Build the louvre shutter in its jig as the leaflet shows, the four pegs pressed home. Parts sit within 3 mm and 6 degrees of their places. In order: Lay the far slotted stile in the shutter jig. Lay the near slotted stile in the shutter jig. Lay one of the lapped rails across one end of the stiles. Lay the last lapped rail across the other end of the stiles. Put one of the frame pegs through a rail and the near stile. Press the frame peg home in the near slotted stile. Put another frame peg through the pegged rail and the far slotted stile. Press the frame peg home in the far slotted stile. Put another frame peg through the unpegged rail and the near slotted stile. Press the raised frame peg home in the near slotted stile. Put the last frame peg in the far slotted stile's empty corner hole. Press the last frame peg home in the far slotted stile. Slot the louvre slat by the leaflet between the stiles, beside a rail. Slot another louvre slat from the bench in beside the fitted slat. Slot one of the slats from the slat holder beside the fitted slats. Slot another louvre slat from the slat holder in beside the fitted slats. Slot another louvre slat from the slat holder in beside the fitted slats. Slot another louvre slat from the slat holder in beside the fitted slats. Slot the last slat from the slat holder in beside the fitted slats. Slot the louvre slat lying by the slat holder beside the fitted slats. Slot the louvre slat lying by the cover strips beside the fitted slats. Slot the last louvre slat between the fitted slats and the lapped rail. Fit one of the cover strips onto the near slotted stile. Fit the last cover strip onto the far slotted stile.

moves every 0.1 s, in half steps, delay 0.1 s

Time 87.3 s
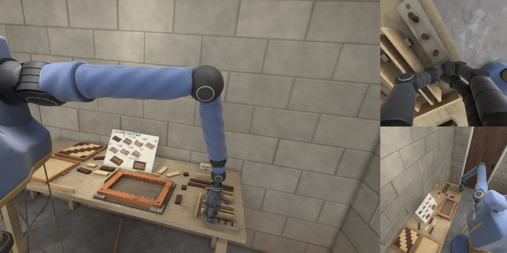C518 R549690445500600499429499430000t500488675i515511678m485502675e513509398

R498478500
R498470500500500502500
R491468503
R464468508
R437466516498500500500
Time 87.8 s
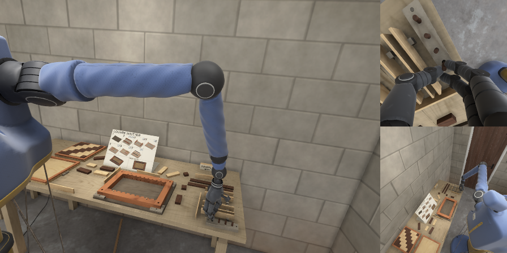C518 R547683446499600499429498430000t500488675i515511678m485502675e512505394

R414464520e498492489
R401466524498500500500e498494489
R398472528498500502500e499498494
R396478528498500502500e501504506
R396484528498500502500e502508511
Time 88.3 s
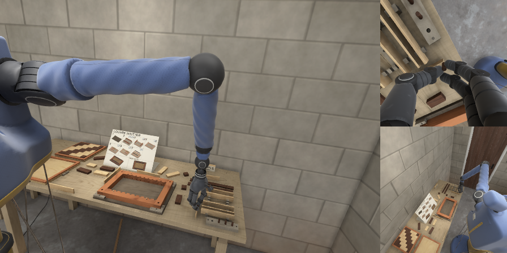C518 R522676452500600497429498430000t500488675i515511678m485502675e511501389

R394486527e505512521
R394490527498500502500e506516525
R394492529498500500500e507520534
R394496527496500499500e508526538
R394498527e509526546
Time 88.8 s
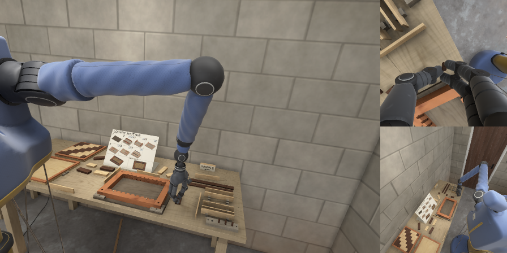C518 R494674459500600495429497430000t500488675i515511678m485502675e512505394

R394504527498500502500e509530556
R396510526e508534560
R413510522498500502500e506536552
R439508516
R466502507
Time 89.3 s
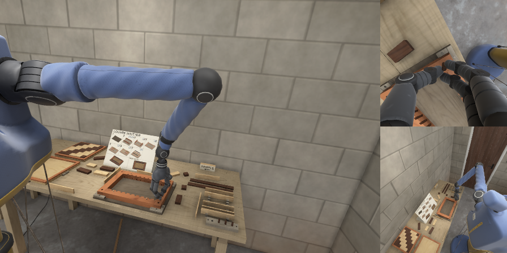C518 R471676466500600493429495430000t500488675i515511678m485502675e514513407

R488498500
hold
hold
Rt500507497i500487494m500498499
hold
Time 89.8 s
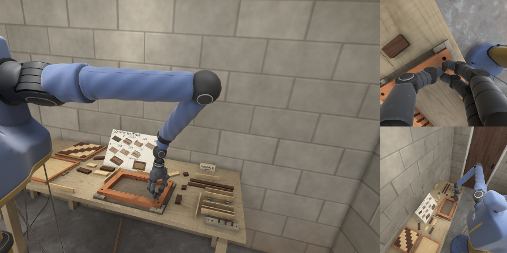C518 R470676466499600493429495430000t500488675i515511678m485502675e514513408

hold
hold
hold
R499496496
hold
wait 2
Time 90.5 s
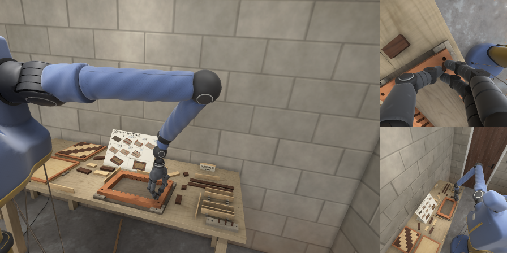C518 R470676466499600493429495430000t500488675i515511678m485502675e514513408

R498500498500500498500
R501502494502500498500
R501504492503500496500
R504504490505500497500
R504504490
R504502490504500499500
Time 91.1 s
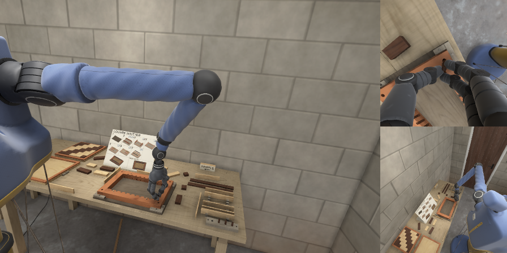C518 R471678465501600496429498430000t500488675i515511678m485502675e514512407

R501504492503500496500
R499506494
R496508497
R496508499
R496508499
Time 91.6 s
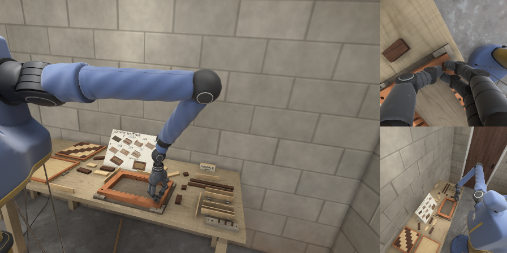C518 R471680463503600497429500430000t500488675i515511678m485502675e514513408

R498506500
R498506500
R498508498
R498506498
hold
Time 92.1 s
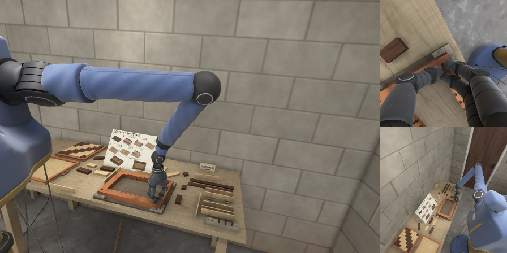C518 R471683464503600497429500430000t500488675i515511678m485502675e514514410

hold
hold
Rt500503499i500493497m500499500
Rt500501500i500499500m500499500
Rt500499500i500502500m500502500
Rt500497500i500503500m500503500
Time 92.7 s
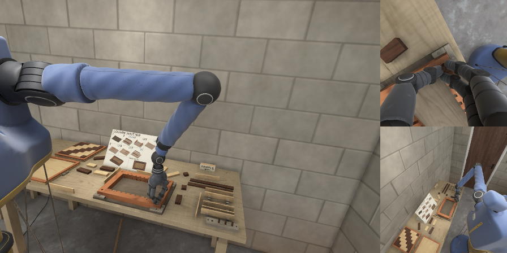C518 R471683464503600497429500430000t500487676i515512679m485502675e514514410

Rt500496500i500503500m500505500
Rt500494500i500505499m500509501
Rt500496501i500504500m500510502
Rm500509502
Ri500501500m500506502
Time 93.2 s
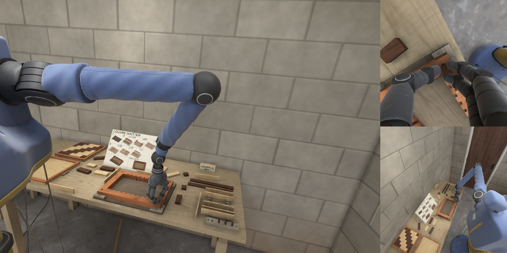C518 R471683464503600497429500430011t500481676i515517678m485512676e514514410

hold
Rm500502501
hold
hold
R498482500
R498468498
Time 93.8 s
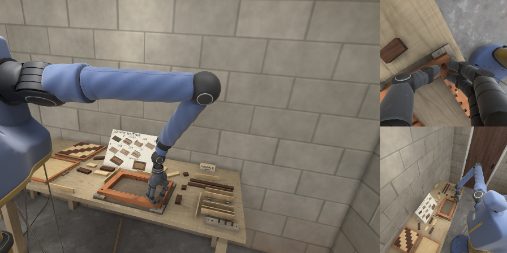C518 R471682464503600497429500430014t500481677i515518678m485517678e514513409

R492468487502500502500
R486478473503500505500
R488492474503500505500e499486467
R491500478503500505500
R494502489
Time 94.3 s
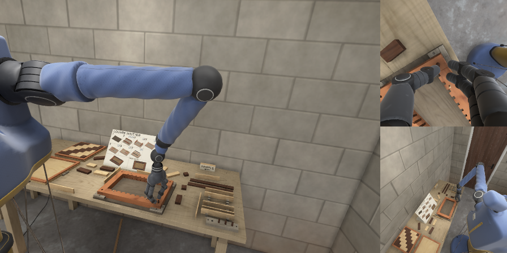C518 R469678459500600499429499430014t500481677i515518678m485517678e513509402

hold
hold
hold
R498500500
R498504500
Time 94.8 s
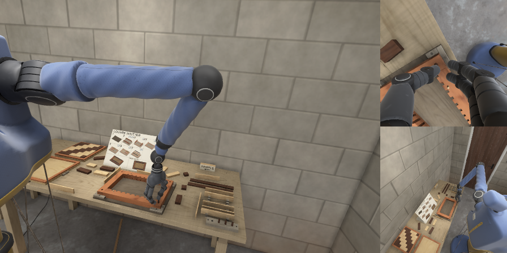C518 R469678459499600499429499430014t500481677i515518678m485517678e513509402

R498508498
R498510498
R498510498
R496512497
R498512498
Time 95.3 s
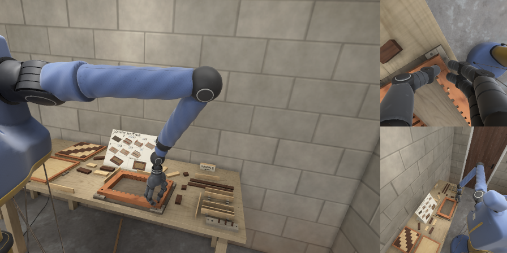C518 R469681459500600500429499430013t500482676i515518678m485517678e514510404

R498514498
R498516498t500498501
R498518498
R498516498
Rt500496502
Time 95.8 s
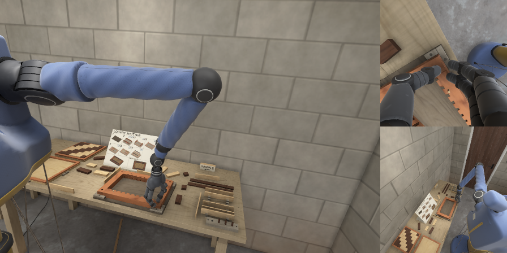C518 R469683459500600500429500430011t500484675i515518678m485517678e514511406

Rt500496503
Rt500495503
Rt500495504
R500502498t500492504i500502500m500503500
R503484496495502503500t500491504
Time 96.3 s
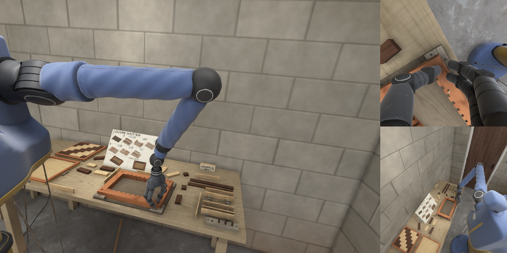C518 R469682459500600500429500430013t500482676i515518678m485517678e514511405

R525476494495496503500t500491503
R563478488498484502500t500498500e495478455
R595486479500476500500t500503498
R607492477502474500500t500504498
R611494476500472500500
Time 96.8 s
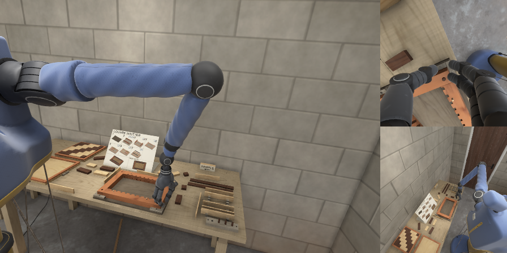C518 R487679455499600499440498420020t500477677i515520678m485520678e512504395

R609496477500472500500e495482481
R611498478500472500500e496488485
R611498480502474498500e497492493
R609498479502474498500e499496504
R609500477500472498500e501500506
